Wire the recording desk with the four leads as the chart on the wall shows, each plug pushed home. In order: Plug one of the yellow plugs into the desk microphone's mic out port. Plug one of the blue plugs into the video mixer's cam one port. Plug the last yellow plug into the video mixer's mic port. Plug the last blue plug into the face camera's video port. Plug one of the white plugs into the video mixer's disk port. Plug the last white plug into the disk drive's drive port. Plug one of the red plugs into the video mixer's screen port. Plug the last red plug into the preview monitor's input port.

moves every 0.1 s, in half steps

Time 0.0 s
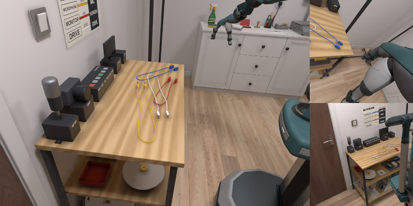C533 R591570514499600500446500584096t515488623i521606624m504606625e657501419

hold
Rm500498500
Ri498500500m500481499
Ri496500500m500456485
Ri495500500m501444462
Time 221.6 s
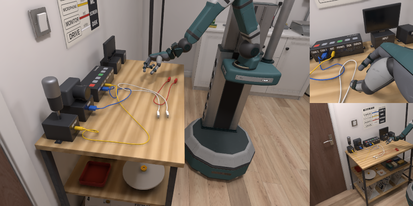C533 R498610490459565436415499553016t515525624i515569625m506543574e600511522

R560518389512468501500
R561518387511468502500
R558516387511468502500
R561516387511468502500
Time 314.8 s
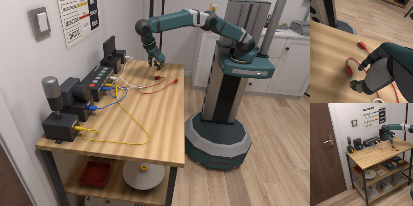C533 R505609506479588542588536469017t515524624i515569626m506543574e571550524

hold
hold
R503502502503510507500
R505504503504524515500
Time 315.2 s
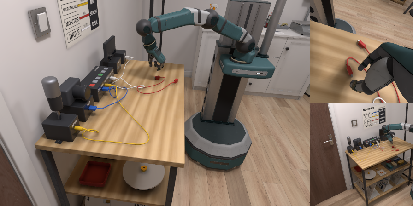C533 R505609506478587544585539465017t515524624i515569626m506543574e572547524

R509504504506538523500
R511508505506550528500
R513508506503560531500
R512508508501566534500
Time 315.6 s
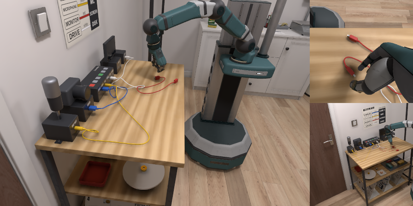C533 R508611507480581555556556439017t515524624i515569626m506543574e579536527

R511508509497570534500
R511508509493570532500
R511508509490570529500
R511508509487572527500
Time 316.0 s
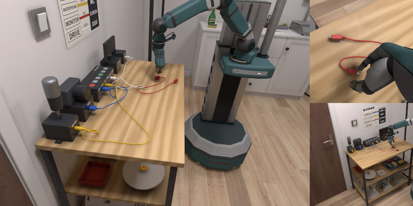C533 R510613509492581559504559420017t515524624i515569626m506543574e587525532

R511506509485570526500
R511506509481570525500
R512506511476570525500
R512506511474570524500
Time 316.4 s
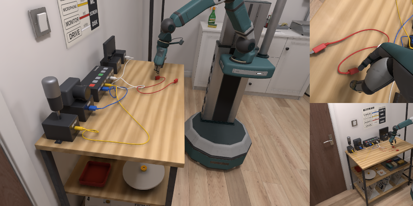C533 R513615511505588547452543423017t515524624i515569626m506543574e595517537

R512506511471568522500
R512506511468566522500
R514506512465566520500
R516506513462564520500
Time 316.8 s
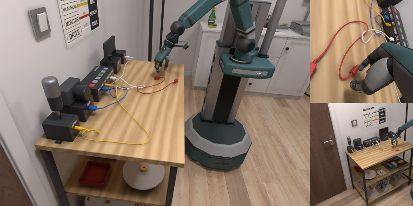C533 R516616513507598520415517450017t515524624i515569626m506543574e603511541

R514508514461562519500
R516508516456560519500
R516508516453558519500
R518510517450556517500
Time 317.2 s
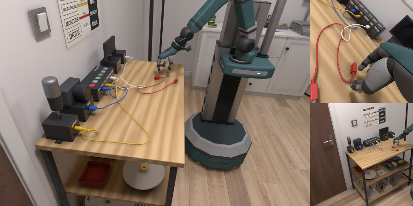C533 R519618515495599486401493489017t515524624i515569626m506543574e610507545

R518512517447554518500
R518512517445552518500
R519512515443548517500
R519514515441544516500
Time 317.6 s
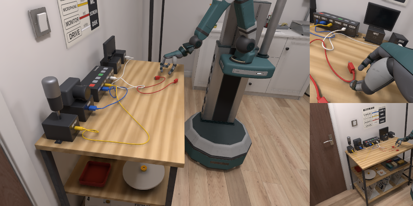C533 R522620517472584453406486531017t515524624i515569626m506543574e611507546

R516516513444538515500
R514514512450530514500
R510510507462520510500
R507508504474514507500
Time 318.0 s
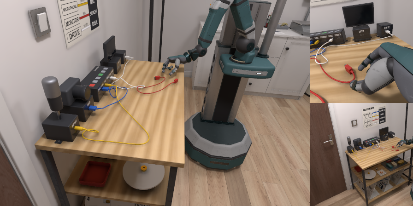C533 R524621518455562436415492552017t515524624i515569626m506543574e603510545

R503504502485506504500
hold
R500500500500500500500
hold
hold
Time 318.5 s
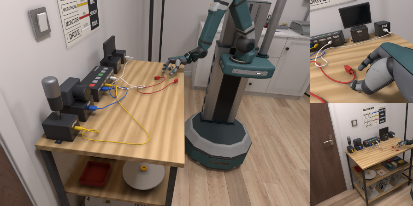C533 R524622518453559435416493554017t515524624i515569626m506543574e601512545

R482500498499500504500
R464502493499500509500
R450504488498500511500
R446504488497500512500
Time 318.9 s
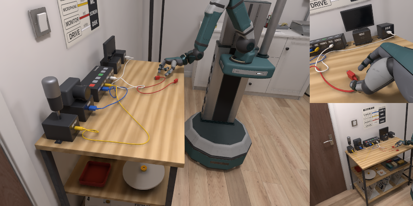C533 R516622516449555434417489554017t515524624i515569626m506543574e596515543

R456512487
R470522487499498504500
R483524489
R491522492
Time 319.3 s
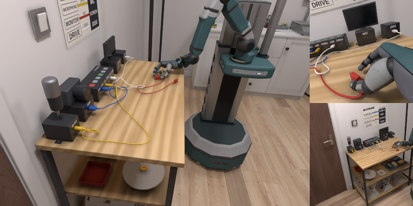C533 R510626514448553433417486553017t515524624i515569626m506543574e589520541

R496514495
hold
R500502500500500500500
Rt499503501i500494500
hold
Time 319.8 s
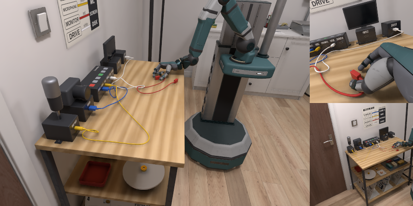C533 R510627513448553433416486553015t516526624i515569626m506543574e587522541

Rt499504500i500494500
Rt498506500i500494500
Ri500494500
Rt498505500i500494500
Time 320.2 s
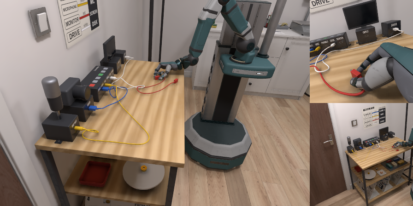C533 R510628513449553433416487553006t517531625i515561626m506543574e587522541

Rt499506500i501493500
Rt499502499i501497499
Rt499506498i501493498m500500499
Rt500510496i502490495m500500497
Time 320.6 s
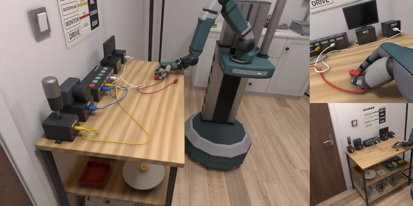C533 R510628513448553433417486553003t517532625i516557626m506543574e587522541

Rt499507498i501494498
Rt500505498i501496498m500500497
Rm500500497
Rm500500497
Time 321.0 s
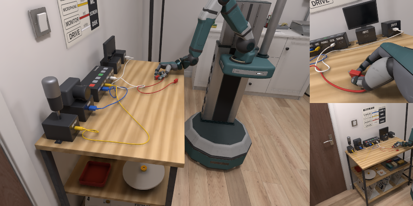C533 R510628513448553433417486553002t516534624i516557625m506543570e587522541

Rm500500497
R500496500
R500484500i500495499m500501498
R500470500498500499500m500501498
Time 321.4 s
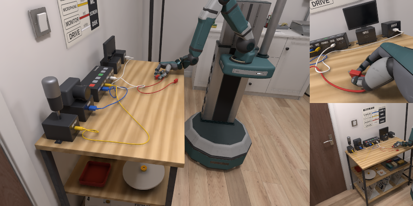C533 R510626513448553433417486553002t516534624i516557625m506544567e588521541

R497460498488506489500
R491458496476510482500t501505499i501494498
R486460496467516473500m500500499
R485464497463520468500
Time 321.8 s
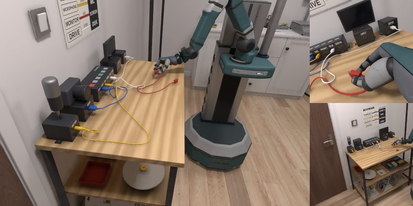C533 R508618512450549429420505560002t516533624i516557625m506544566e597515543

R488468497465520469500t501506499
R488474497472518474500t501508498i501493498m500500499
R489480498479514481500t502509498i501492498m500500498
R494486498486510486500t502505499i501495499
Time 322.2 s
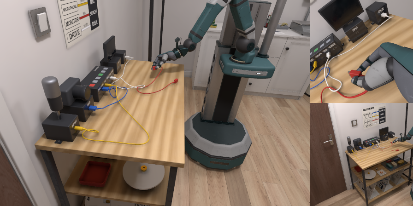C533 R506612511449542425432533565002t516534624i516557626m506545565e603511544

R497492501493506493500i501495498m500500499
Rm500500501
R500500500t501505499
hold
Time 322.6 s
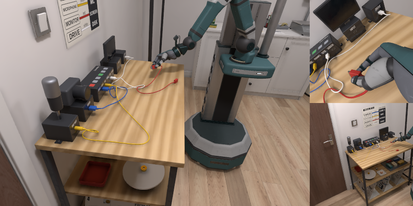C533 R505611511448541425435538566002t517534624i516557625m506545564e604510544

hold
hold
R488504497491506496500
R474508492480514494500
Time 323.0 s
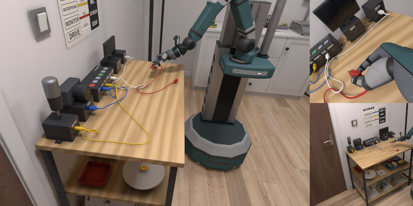C533 R505611511447540425436540566002t517534624i516557625m506545565e603510544

R458512487469520489500
R448512484460528485500
R440514482453532483500t501506498
R437516479452534482500t501507498i501493498
